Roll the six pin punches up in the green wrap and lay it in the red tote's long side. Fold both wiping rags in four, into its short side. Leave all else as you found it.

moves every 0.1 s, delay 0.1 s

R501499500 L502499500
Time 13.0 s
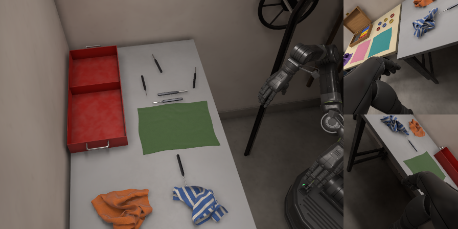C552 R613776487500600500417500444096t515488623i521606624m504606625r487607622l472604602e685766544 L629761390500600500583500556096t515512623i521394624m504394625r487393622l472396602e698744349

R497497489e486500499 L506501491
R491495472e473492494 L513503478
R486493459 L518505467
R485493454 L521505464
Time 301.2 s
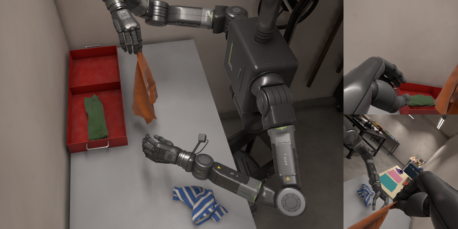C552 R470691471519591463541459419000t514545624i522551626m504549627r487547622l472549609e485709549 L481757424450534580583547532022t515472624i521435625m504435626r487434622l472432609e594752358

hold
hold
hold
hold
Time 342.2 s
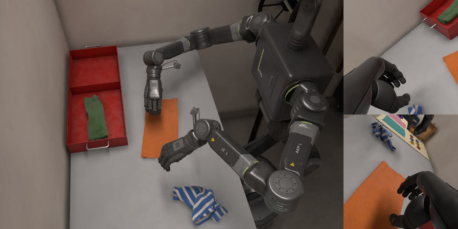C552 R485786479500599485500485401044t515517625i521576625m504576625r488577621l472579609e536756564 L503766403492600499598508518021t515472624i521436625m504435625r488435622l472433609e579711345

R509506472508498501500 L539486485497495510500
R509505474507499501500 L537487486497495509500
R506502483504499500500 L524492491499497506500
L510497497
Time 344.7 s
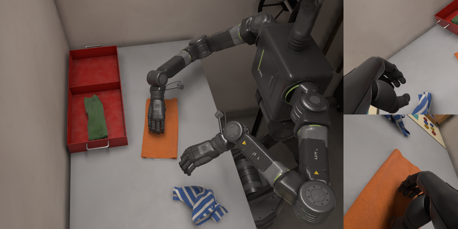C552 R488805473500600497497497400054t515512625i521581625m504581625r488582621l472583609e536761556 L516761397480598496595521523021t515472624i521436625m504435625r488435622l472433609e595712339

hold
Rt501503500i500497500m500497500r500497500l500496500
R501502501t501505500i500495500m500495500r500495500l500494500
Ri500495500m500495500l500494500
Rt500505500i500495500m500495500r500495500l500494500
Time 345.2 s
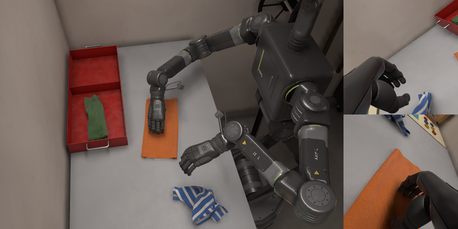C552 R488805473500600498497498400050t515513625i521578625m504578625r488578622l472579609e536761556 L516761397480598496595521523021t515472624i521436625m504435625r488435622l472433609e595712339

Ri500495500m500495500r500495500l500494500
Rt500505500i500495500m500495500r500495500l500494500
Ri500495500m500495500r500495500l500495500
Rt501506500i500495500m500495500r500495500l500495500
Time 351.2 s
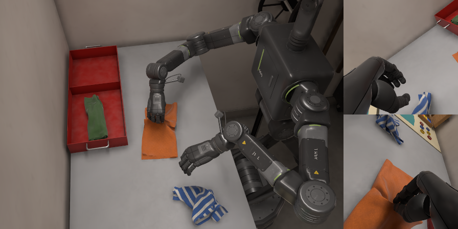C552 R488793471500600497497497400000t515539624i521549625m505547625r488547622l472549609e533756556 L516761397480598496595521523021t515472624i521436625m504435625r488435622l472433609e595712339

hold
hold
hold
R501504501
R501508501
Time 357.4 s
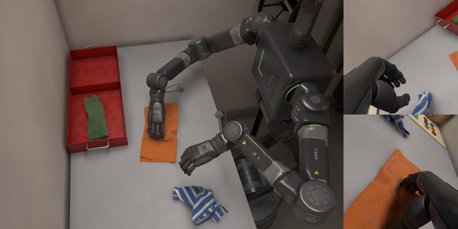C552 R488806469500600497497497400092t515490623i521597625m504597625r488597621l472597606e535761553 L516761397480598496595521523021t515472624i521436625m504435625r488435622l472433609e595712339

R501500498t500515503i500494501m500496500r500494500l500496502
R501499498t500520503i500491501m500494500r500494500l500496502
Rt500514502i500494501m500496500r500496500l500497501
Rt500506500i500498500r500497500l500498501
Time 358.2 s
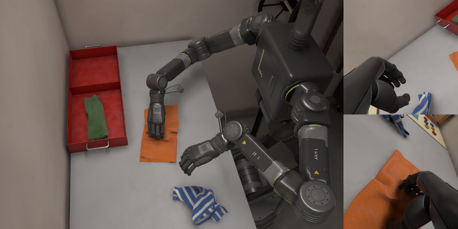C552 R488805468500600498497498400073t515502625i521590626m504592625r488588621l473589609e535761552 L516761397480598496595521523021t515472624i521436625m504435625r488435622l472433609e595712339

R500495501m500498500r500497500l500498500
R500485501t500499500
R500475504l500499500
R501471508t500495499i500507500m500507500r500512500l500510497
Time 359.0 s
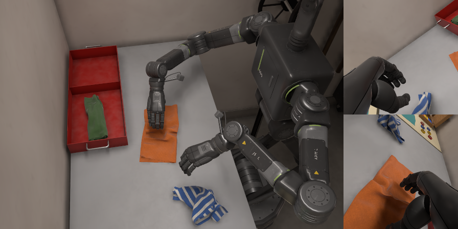C552 R488792478500600497498497400086t515496624i521597625m504597625r488597621l473595607e535756561 L516761397480598496595521523021t515472624i521436625m504435625r488435622l472433609e595712339

R500490543
R501496544500499500500
R502500544500499500500
R501502543500498500500
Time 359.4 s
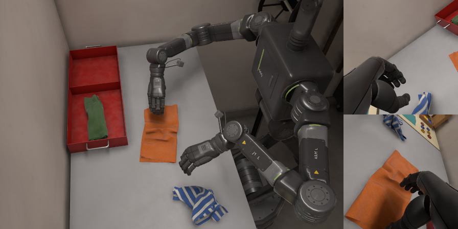C552 R488789495499600497499497400086t515496625i521597625m504597625r488598621l473595607e540753573 L516761397480598496595521523021t515472624i521436625m504435625r488435622l472433609e595712339

R501502534e511492521
R500501518
hold
hold
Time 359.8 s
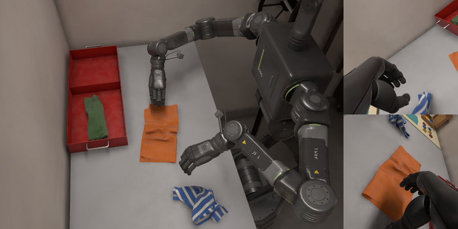C552 R488790504499600497501497400086t515496625i521597625m504597625r488598621l473595607e544751579 L516761397480598495595521523021t515472624i521436625m504435625r488435622l472433609e595712339

R501499500
R500499500t500502500i500496500m500497500r500497500l499496502
R495501496t500507500i500490500m500492500r500491500l499491502
R489504491500501500500t500511500i500487500m500488500r500487500l499487502
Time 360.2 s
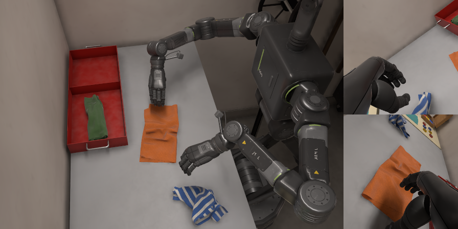C552 R488790504500600497501497400080t515498625i521593625m504594625r488594621l473590609e543751578 L516761397480598495595521523021t515472624i521436625m504435625r488435622l472433609e595712339

R487505489t500510499i500487500m500488500r500487500l500489500
R487505489500501500500t500510499i500487500m500488500r500488500
R486505488t500510500i500495500m500488500r500493500l500500499
R486505489500501500500t500511500i500495500m500495500r500495500l500498500
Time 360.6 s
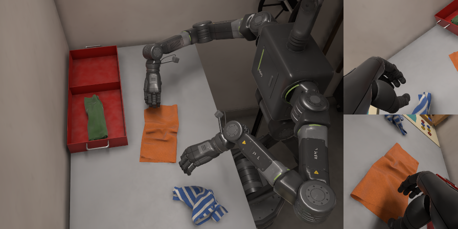C552 R482793499500600497499497400051t515511624i521577625m504579625r488579621l473579609e539753572 L516761397480598495595521523021t515472624i521436625m504435625r488435622l472433609e595712339

R486505489t500504500i500497500m500496500r500496500
R487505489t500503500
R487505489500501501500t500503500
R487505489t501516498i500493499m500495499
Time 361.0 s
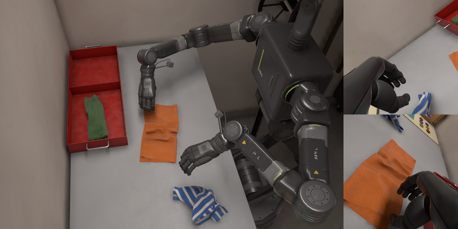C552 R476795494500600497498497400042t515518624i521575625m504575625r488575621l473577609e535753565 L516761397480598495595521523021t515472624i521436625m504435625r488435622l472433609e595712339

R489506491t500502500i500499500m500499500
R491507493i500501500
R493508495
R495508495m500501500
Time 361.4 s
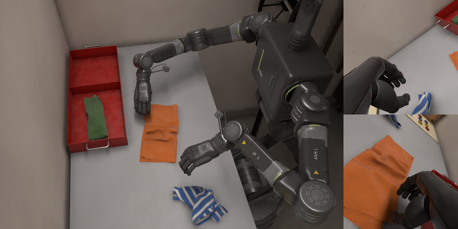C552 R472798491500600497498497400038t515521624i521574625m504574625r488575621l473577609e532754560 L516761397480598496595521523021t515472624i521436625m504435625r488435622l472433609e595712339

R495508496
R496507497t500499500
R498504499
R500501500
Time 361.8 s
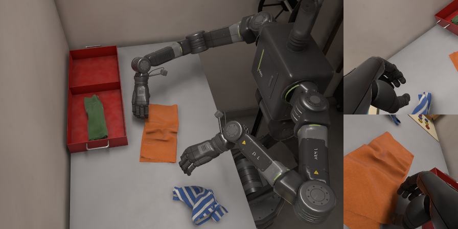C552 R470801490500600497498497400039t515520624i521574625m504574625r488575621l473577609e532754557 L516761397480598496595521523021t515472624i521436625m504435625r488435622l472433609e595712339

hold
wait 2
R501502501
R501505501
R501507501
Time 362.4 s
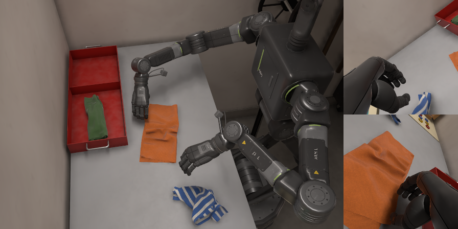C552 R470802490500600497498497400039t515519624i521574625m504574625r488575621l473577609e532755556 L516761397480598496595521523021t515472624i521436625m504435625r488435622l472433609e595712339

R501506500
R501506500
R500506500
R500504501
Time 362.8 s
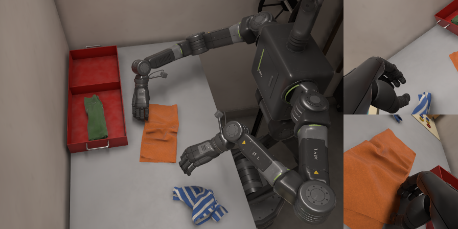C552 R470805489500600497498497400040t515519624i521574625m504574625r488575621l473577609e532756556 L516761397480598496595521523021t515472624i521436625m504435625r488435622l472433609e595712339

hold
hold
hold
R501502500t500505500i500496500m500495500r500495500l500495500
hold
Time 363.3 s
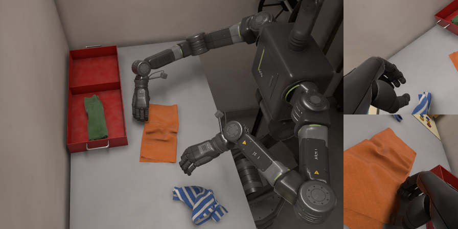C552 R470805489499600498498498400039t515519624i521574625m504573625r488574621l473576609e532756555 L516761397480598496595521523021t515472624i521436625m504435625r488435622l472433609e595712339

R501502499i500496500m500495500
R501502498t500504500i500496500m500495500r500495500l500495500
R501502498t500504500i500496500m500495500l500495500
R501502498t500504500i500496500m500495500r500496500l500495500
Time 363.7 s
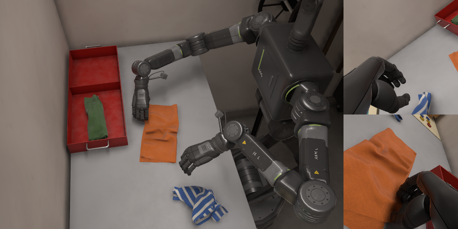C552 R470805489499600498498498400029t515522624i521568625m504566625r488567621l472569609e532756555 L516761397480598496595521523021t515472624i521436625m504435625r488435622l472433609e595712339

R501502498t500505500i500496500m500495500r500496500l500495500
R501502498t500505500i500496500m500495500r500496500l500495500
R501502498t500505500i500496500m500495500r500496500l500495500
R501502498t500506500i500496500m500495500r500496500l500495500
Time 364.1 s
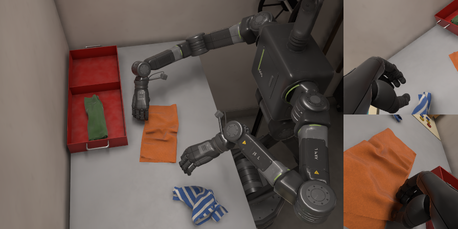C552 R470805488499600498498498400020t515526625i521563625m504560625r488563621l472563609e532756554 L516761397480598496595521523021t515472624i521436625m504435625r488435622l472433609e595712339

R501502498t500506500i500496500m500495500r500496500l500495500
R501502498t500506500i500496500m500495500r500496500l500495500
R501502498t500506500i500496500m500495500r500495500l500495500
R501502498t500506500i500495500m500495500r500495500l500494500
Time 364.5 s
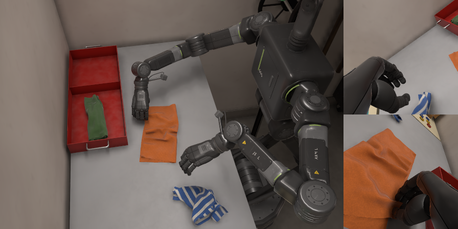C552 R469805487499600498498498400009t514532625i521559625m504554625r488558621l472557609e531756554 L516761397480598496595521523021t515472624i521436625m504435625r488435622l472433609e595712339

R501503498t501506500i500495500m500495500r500495500l500494500
Rt501507500i500495500m500495500r500495500l500494500
Rt501507500i500495500m500495500r500495500
R502503500t500503499i500494499r500495500
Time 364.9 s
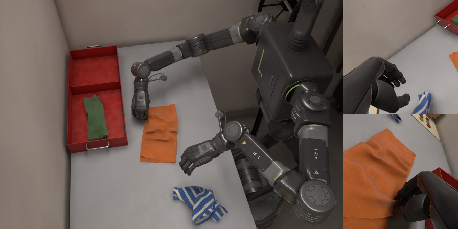C552 R469805486499600497498497400001t515536626i521555626m504549626r488551622l472550610e531756553 L516761397480598496595521523021t515472624i521436625m504435625r488435622l472433609e595712339

Ri500493499r500495500
Rt501507498i500495499
Rt502523493i499491496m500495497
Rt505538484i498484492m501491494
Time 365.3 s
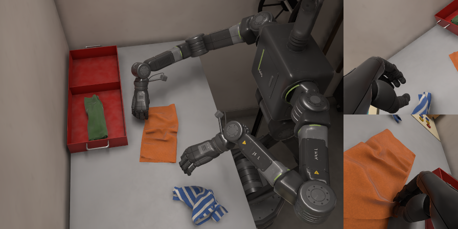C552 R469805486499600497498497400000t514535626i521551626m504548626r488547622l472549609e531756553 L516761397480598496595521523021t515472624i521436625m504435625r488435622l472433609e595712339

Rt507547474i497478488m501487492
R501503501
R502502502m500485491
R502498503
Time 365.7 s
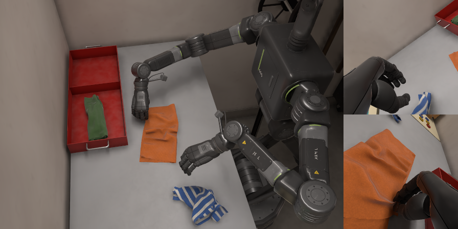C552 R469805486499600497498497400000t515538625i522552626m505550627r488547622l472549609e531756553 L516761397480598496595521523021t515472624i521436625m504435625r488435622l472433609e595712339

R503494506
R503491508
R503490510500501500500t506537478m501491495
R504493513
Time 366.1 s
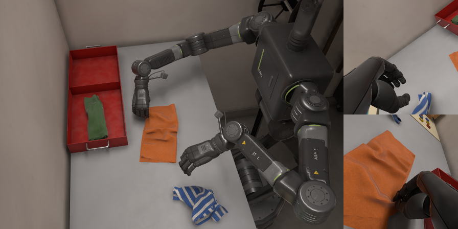C552 R470803488500600498498498400000t514545623i523553626m504545624r488547622l472549609e532755556 L516761397480598496595521523021t515472624i521436625m504435625r488435622l472433609e595712339

R506496516499502500500
R507498517
R507499517500502500500t506537477
R506499517500502499500
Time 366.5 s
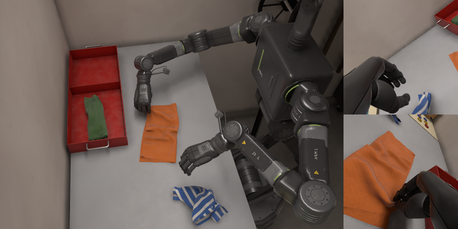C552 R473802495499600497495497400000t514545623i523554626m504545624r488547622l472549609e535756562 L516761397480598496595521523021t515472624i521436625m504435625r488435622l472433609e595712339

R506499515
R504499509500501500500
hold
hold
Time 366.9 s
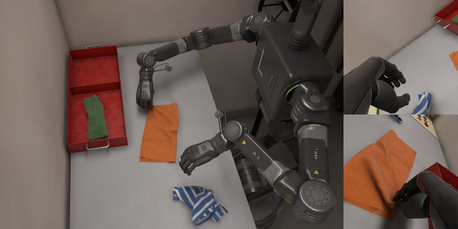C552 R474802498500600497494497400000t514545623i523554626m504545624r488547622l472549609e537756566 L516761397480598496595521523021t515472624i521436625m504435625r488435622l472433609e595712339

hold
R500503500501500500500e499497500
R500506501
R500508501502500500500
R502508500
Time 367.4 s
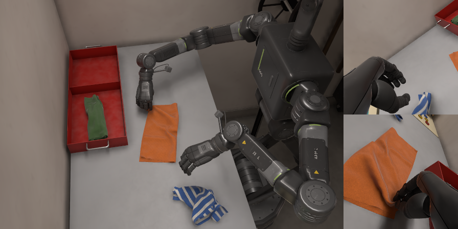C552 R474804498500600499494499400000t514545623i523554626m504545624r488547622l472549609e537755565 L516761397480598496595521523021t515472624i521436625m504435625r488435622l472433609e595712339

R501505500501500500500
hold
R501501501
hold
hold
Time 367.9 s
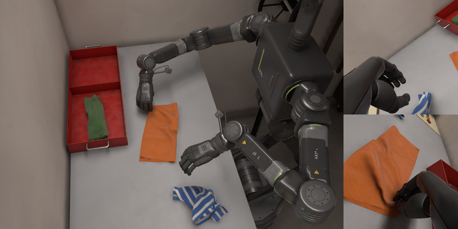C552 R474805498500600499494499400000t514545623i523554626m504545624r488547622l472549609e537756565 L516761397480598496595521523021t515472624i521436625m504435625r488435622l472433609e595712339

R501501502t505532481i496478489m501493495r499502500l500501500
R501501503t503512493i498492495m500505499r499508500l499507501
R501501504t501488501i499511500m499520503r499521502l499518501
R501501505t501479502i499513499m500521502r500515500l500519500
R501501505t501476502i498513499r501508499
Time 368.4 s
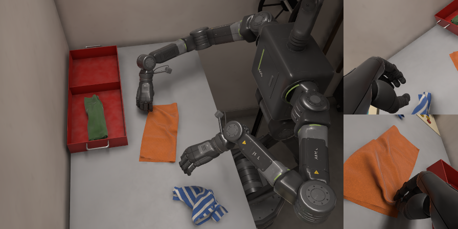C552 R474805499500600500494500400000t514543623i522559626m503556625r487560623l471561611e537756565 L516761397480598496595521523021t515472624i521436625m504435625r488435622l472433609e595712339

R500500504t500485501i498511499m501510499r501506499l501506499
R500500504t500496500i498508500m501507499l501502499
R500500504t500501500r500504500
R501499503t500502500m501503500
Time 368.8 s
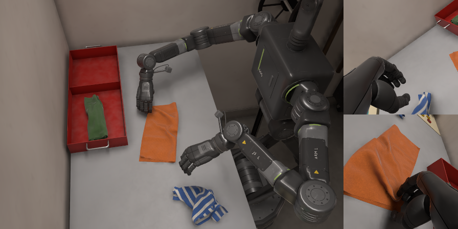C552 R474805501500600500494500400031t515524624i520571625m504570625r488568622l472570609e537756566 L516761397480598495595521523021t515472624i521436625m504435625r488435622l472433609e595712339

R501499503i500500501
Ri500499501m501500501
Ri501497500m500499500
R501500501m500498500
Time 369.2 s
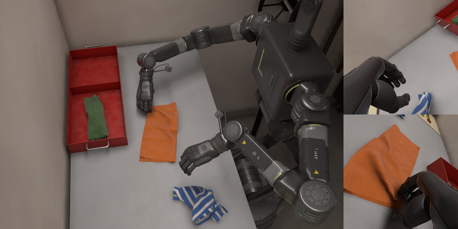C552 R474805501500600499494499400030t515525624i521571625m505571625r488568621l472570609e538755567 L516761397480598496595521523021t515472624i521436625m504435625r488435622l472433609e595712339

Ri500496500m500497500
hold
Ri500497500
Ri500497500m500499500
R500496501
R500488501
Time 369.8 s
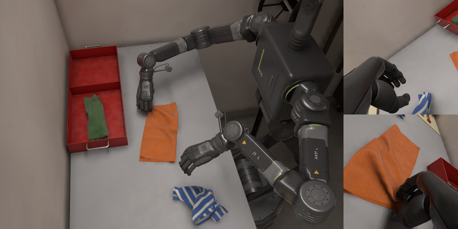C552 R474805502500600500494500400027t515525624i521568626m505568625r488568621l472570609e538755567 L516761397480598496595521523021t515472624i521436625m504435625r488435622l472433609e595712339

R500481501m499500500
R501477502
R502475509499501500500i500501500
R502471519498503500500
